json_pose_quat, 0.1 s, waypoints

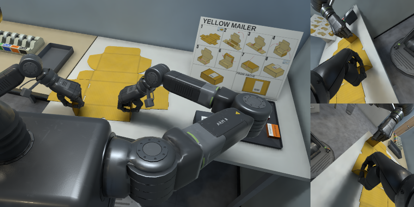R 379 -115 43, 0 0 -100, 0 100 0, 0, tips 17 36 106, 20 50 106, 6 47 66, -10 41 57, -22 41 51. L 378 109 43, 0 0 -100, 0 100 0, 0, tips 18 -37 105, 20 -52 106, 6 -46 62, -10 -43 56, -22 -42 51. Base. Camera -121 -237 712, 64 3 -77, 8 -100 3
{"right": {"position": [0.379, -0.115, 0.043], "rotation": [0.002, -0.001, 1.000, 0.002], "gripper": 0.000, "thumb": [0.017, 0.036, 0.106], "index": [0.020, 0.050, 0.106], "middle": [0.006, 0.047, 0.066], "ring": [-0.010, 0.041, 0.057], "little": [-0.022, 0.041, 0.051]}, "left": {"position": [0.378, 0.109, 0.043], "rotation": [0.001, 0.000, -1.000, -0.002], "gripper": 0.000, "thumb": [0.018, -0.037, 0.105], "index": [0.020, -0.052, 0.106], "middle": [0.006, -0.046, 0.062], "ring": [-0.010, -0.043, 0.056], "little": [-0.022, -0.042, 0.051]}, "base": [0.000, 0.000, 0.000]}

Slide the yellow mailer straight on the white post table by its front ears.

{"right": {"position": [0.379, -0.111, 0.043], "rotation": [0.003, 0.000, 1.000, 0.007], "gripper": 0.001, "thumb": [0.019, 0.047, 0.100], "index": [0.021, 0.043, 0.102], "middle": [0.006, 0.046, 0.064], "ring": [-0.010, 0.043, 0.055], "little": [-0.021, 0.041, 0.051]}, "left": {"position": [0.378, 0.113, 0.043], "rotation": [0.001, 0.001, -1.000, -0.001], "thumb": [0.019, -0.047, 0.101], "index": [0.021, -0.046, 0.102], "ring": [-0.010, -0.044, 0.055], "little": [-0.021, -0.041, 0.051]}, "base": [-0.016, 0.066, -0.111]}
